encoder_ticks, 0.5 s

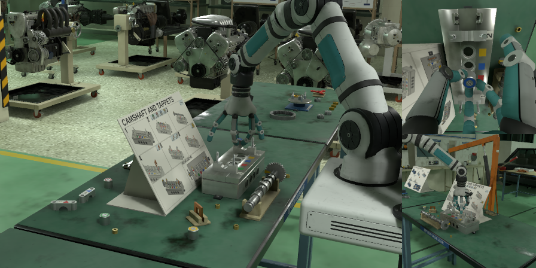R joints 41 34 92 0 54 -167, 504 -379 138, 0 0 -100, -59 81 0, 22, tips 0 -18 146, 89 -29 145, 12 16 146, -11 16 146, -89 -29 145. Torso joints 658. Base. Camera -51 1278 674, 37 -89 -29, -92 -39 3
2511,2436,3090,2052,2663,148,22,0,-18,146,89,-29,145,12,16,146,-11,16,146,-89,-29,145,658,0,0,2048

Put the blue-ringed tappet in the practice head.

2513,2473,3087,2049,2631,148,7,0,-4,138,89,-29,145,4,4,139,-4,6,140,-89,-29,145,658,0,0,2048
